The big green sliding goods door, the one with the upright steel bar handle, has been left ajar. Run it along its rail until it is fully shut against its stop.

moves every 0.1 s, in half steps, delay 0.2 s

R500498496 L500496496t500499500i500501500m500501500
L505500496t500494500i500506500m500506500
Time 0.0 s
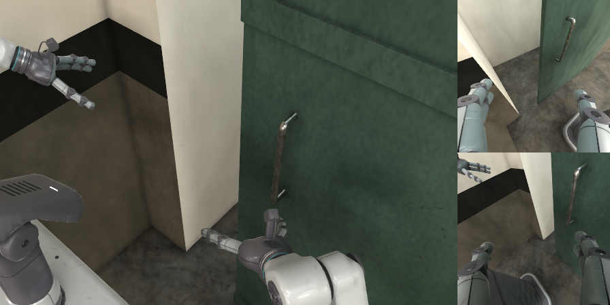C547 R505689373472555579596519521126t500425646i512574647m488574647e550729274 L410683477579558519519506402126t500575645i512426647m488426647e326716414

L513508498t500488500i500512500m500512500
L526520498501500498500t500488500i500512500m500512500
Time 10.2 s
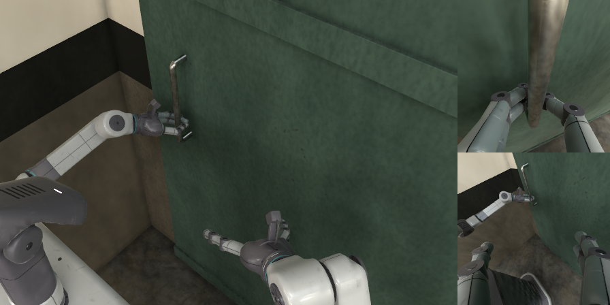C547 R506689372472555579596519521126t500425646i512574647m488574647e550729274 L462750513580540544548501412000t500507645i512504642m488500644e352737418

L463496530
L461496529
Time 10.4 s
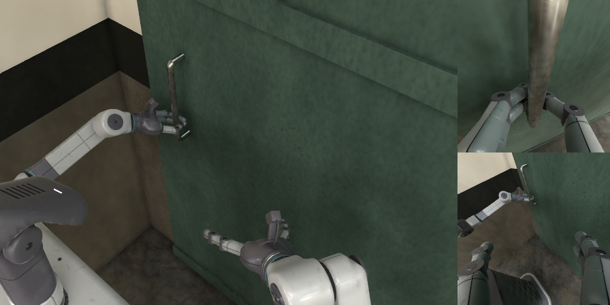C547 R506689372472555579596519521126t500425646i512574647m488574647e550729274 L461750514580540545549501413000t500507645i512504642m488500644e352736418

L462496527
L465496527
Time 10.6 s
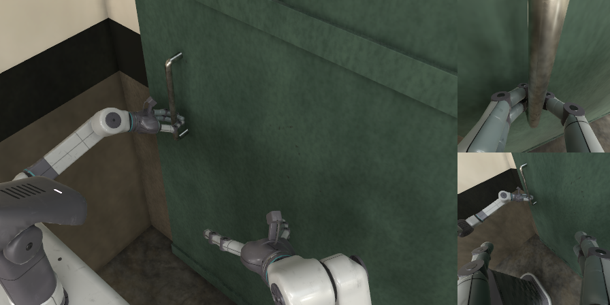C547 R506689372472555579596519521126t500425646i512574647m488574647e550729274 L459750515580540545549501413000t500507645i512504642m488500644e352736418

L466496525t500474485
L466496525
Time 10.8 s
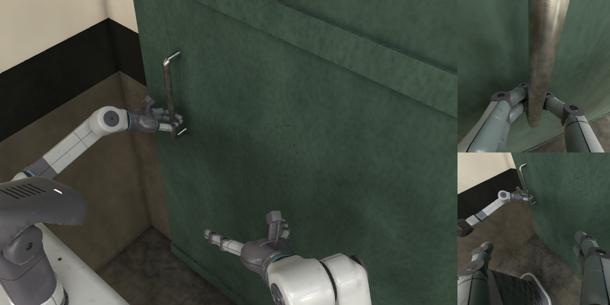C547 R506689372472555579596519521126t500425646i512574647m488574647e550729274 L458750516580540545549501413000t500508645i512504642m488500644e352736418

hold
hold
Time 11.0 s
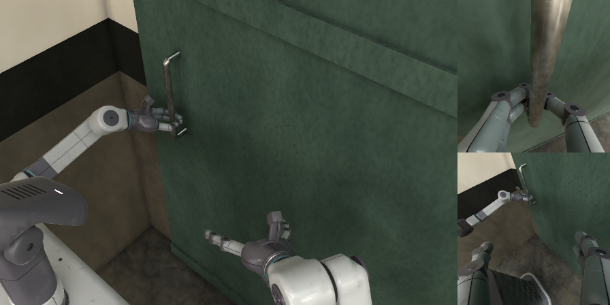C547 R507689372472555579596519521126t500425646i512574647m488574647e550729274 L458750517580541545549501413000t500508645i512505642m488501644e352736418

R490496506 L469496520t500486494i500504498m500506497
L474496515t500499500i500499500m500499500
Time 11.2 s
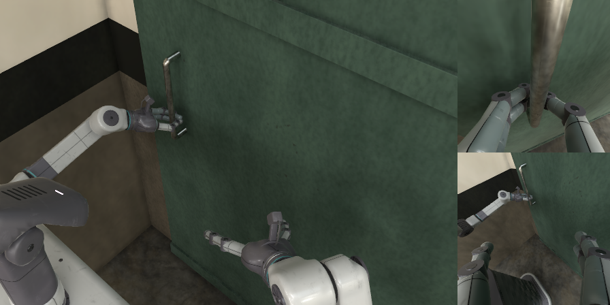C547 R507689372472555579596519521126t500425646i512574647m488574647e550729274 L458750517580541545549501413000t500509645i512505642m488501644e352736418

R492498502 L479496509t500501500
L486496501t500498499i500497501m500498500
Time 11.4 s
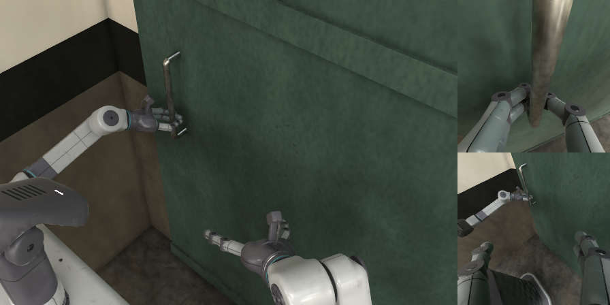C547 R506689372472555579596519521126t500425646i512574647m488574647e551728275 L458750517580540545549501413000t500509645i512505642m488501644e352736418

L494496494t500495497i500496500m500498499
L499496490t500494497i500496500m500498499
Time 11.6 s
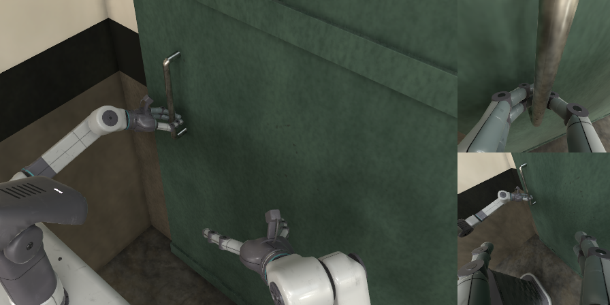C547 R506689373472555579596519521126t500425646i512574647m488574647e550729275 L456750517579540546550501413000t500517648i512505641m488500645e351736418

L501496489t500501497i500486502m500488500
R499496497 L503494490t500509498i500479504m500480501
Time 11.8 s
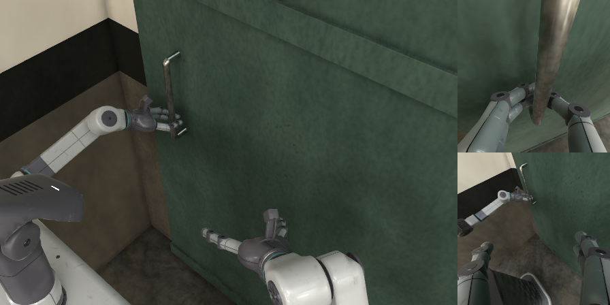C547 R505689373472555579596519521126t500425646i512574647m488574647e550729274 L456750517579540546550501413000t500518648i512503642m488498645e350736418

L502494492t500518498i500476504m500476500
L501496494t500519500i500475503m500475501
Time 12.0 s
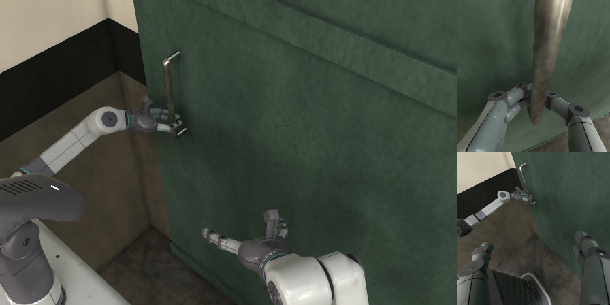C547 R505689373472555579596519521126t500425646i512574647m488574647e550729274 L457750516579540546550501413002t500516646i512500642m488494645e350736418

L497496494t500519501i500476502m500480501
L489494492t500517501i500477501m500482501
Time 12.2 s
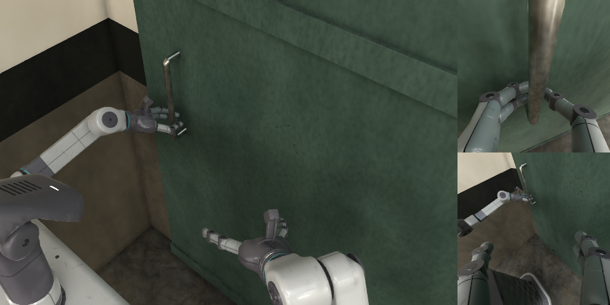C547 R505689373472555579596519521126t500425646i512574647m488574647e550729274 L457750516579540545549501413023t500524645i512486645m488481645e350735418

L477492488i500483500m500487500
L469492481t500506500m500492500
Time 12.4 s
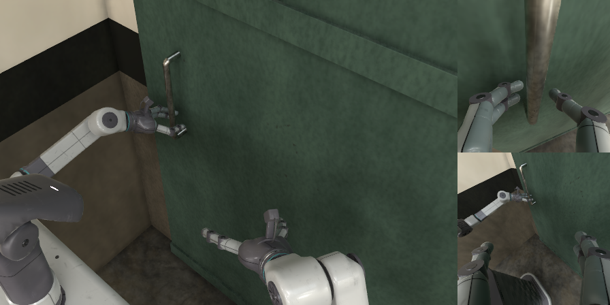C547 R505689373472555579596519521126t500425646i512574647m488574647e550729274 L457750515579541545549500413048t500535645i512472646m488467646e350735418

L461490472
L453488465e457496470
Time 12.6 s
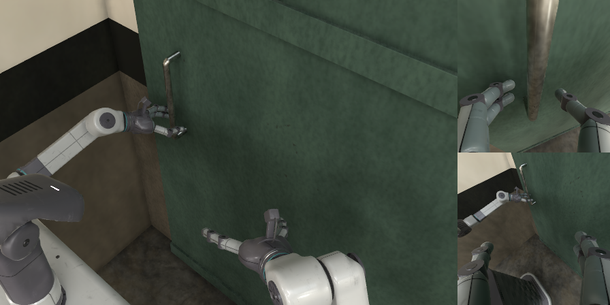C547 R506689373472555579596519521126t500425646i512574647m488574647e550729274 L455749514579541545549500413068t500545646i512460647m488458646e347735417

L446488457e451496460
L443490451i500499500e448494453
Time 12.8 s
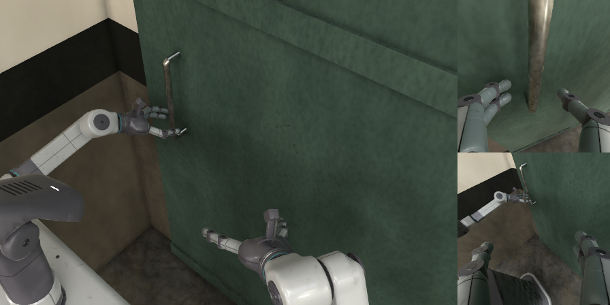C547 R505689373472555579596519521126t500425646i512574647m488574647e550729274 L451749511579541545549501413073t500546646i512456647m488455646e343734414

L449492452e455494453
L459496455
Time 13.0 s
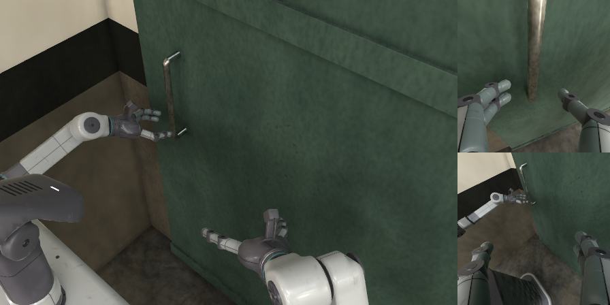C547 R505689373472555579596519521126t500425646i512574647m488574647e550729274 L445748507579541545549500413074t500546646i512455647m488455646e337734410

L472496467
L484498480
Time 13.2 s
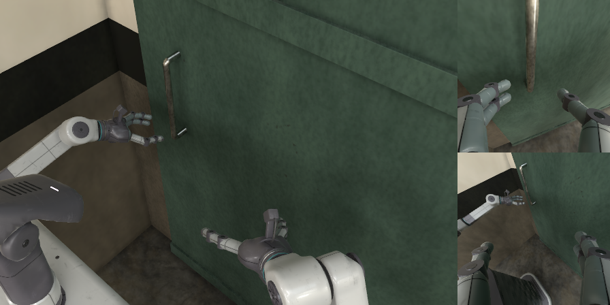C547 R505689373472555579596519521126t500425646i512574647m488574647e550729274 L439747502579541545549500413074t500546646i512455647m488455646e332733404

L492498489
hold
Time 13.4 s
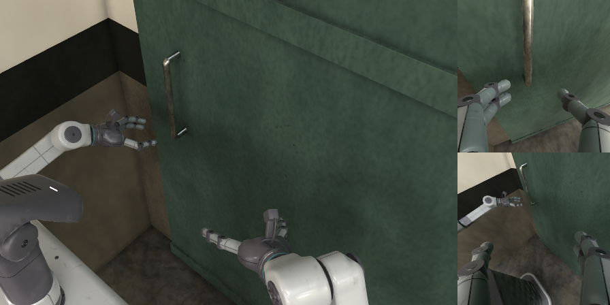C547 R505689373472555579596519521126t500425646i512574647m488574647e550729274 L435747498579540545549501413074t500546646i512455647m488455646e329732400

hold
R500498496
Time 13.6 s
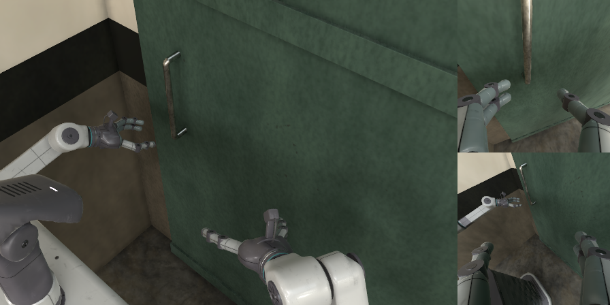C547 R505689373472555579596519521126t500425646i512574647m488574647e550729274 L434747497579541545549500413074t500546646i512455647m488455646e328733399

hold
hold
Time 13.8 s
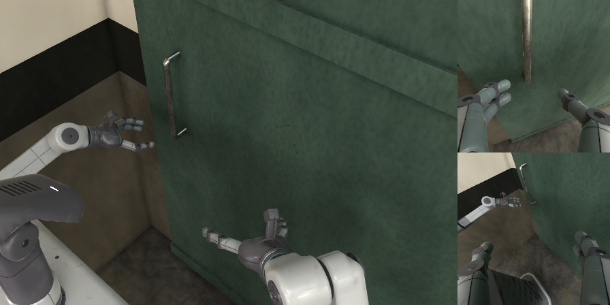C547 R505689373472555579596519521126t500425646i512574647m488574647e550729274 L434747497579541545549500413074t500546646i512455647m488455646e328733399

L502496496
L503496495
hold
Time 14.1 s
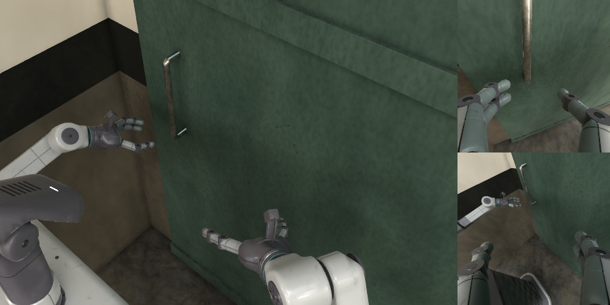C547 R505689373472555579596519521126t500425646i512574647m488574647e550729274 L434747497580540545549500413074t500546646i512455647m488455646e328733399

hold
hold
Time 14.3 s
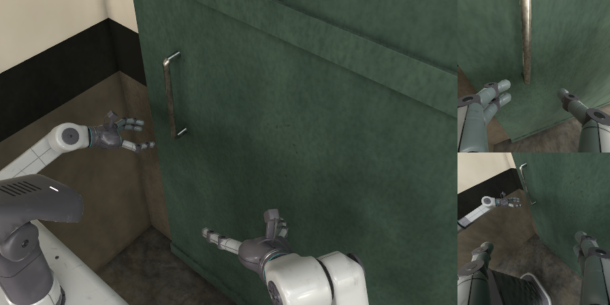C547 R505689373472555579596519521126t500425646i512574647m488574647e550729274 L435747496580541545549500413074t500546646i512455647m488455646e328733399

hold
hold
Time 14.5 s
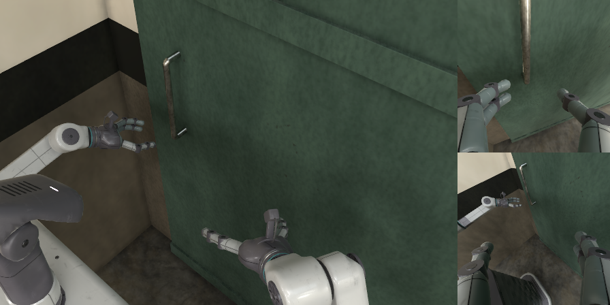C547 R505689373472555579596519521126t500425646i512574647m488574647e550729274 L435747496580541545549500413074t500546646i512455647m488455646e328732399

hold
hold
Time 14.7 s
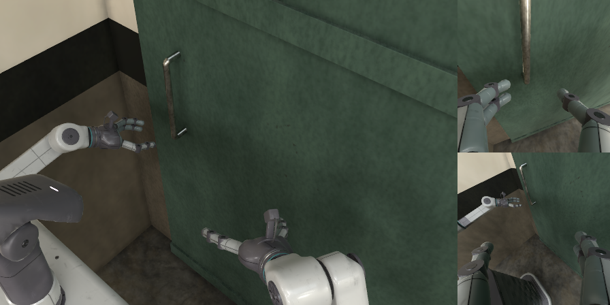C547 R505689373472555579596519521126t500425646i512574647m488574647e550729274 L435747496580541545549500413074t500546646i512455647m488455646e328732399

L501496498
hold
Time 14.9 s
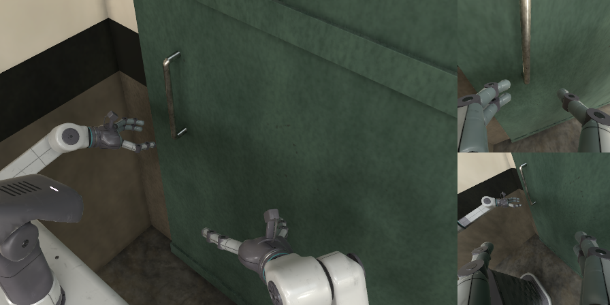C547 R505689373472555579596519521126t500425646i512574647m488574647e550729274 L435747496580541545549500413074t500546646i512455647m488455646e328732399

hold
hold
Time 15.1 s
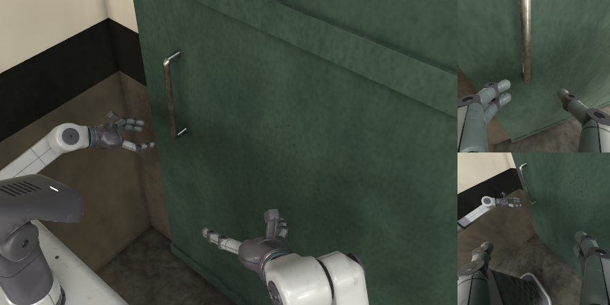C547 R505689373472555579596519521126t500425646i512574647m488574647e550729274 L435747496580541545549500413074t500546646i512455647m488455646e328732399

done
